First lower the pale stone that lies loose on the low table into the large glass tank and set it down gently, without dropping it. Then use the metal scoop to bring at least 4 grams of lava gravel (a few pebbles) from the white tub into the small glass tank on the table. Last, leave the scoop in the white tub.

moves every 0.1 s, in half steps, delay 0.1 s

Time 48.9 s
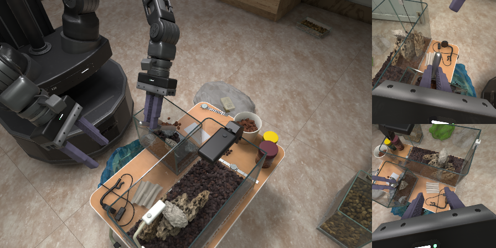C550 R443634339548587492483500401057e346548392 L470650374476570433415518550014e459570493

L524480529456494532500
L526480531456492532500
L527482532455490531500
L527484532457488530500
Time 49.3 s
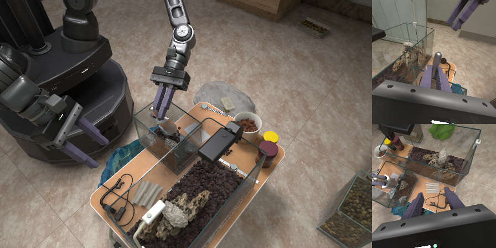C550 R443634339548587492483500401057e346548392 L476646380467538413409511539014e469590513

L526486533457488530500
L524490535457488530500
L524494535457486530500
L521496535459488527500
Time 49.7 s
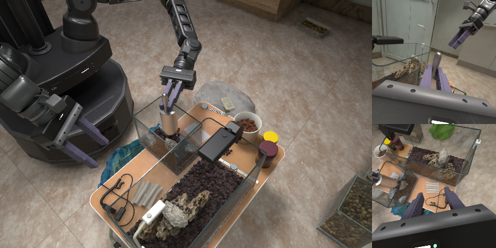C550 R443634339548587492483500401057e346548392 L482644388472501404404500528014e469619528

L517498530462490524500
L515500527462490524500
L513502526462492524500
L512504524465492524500
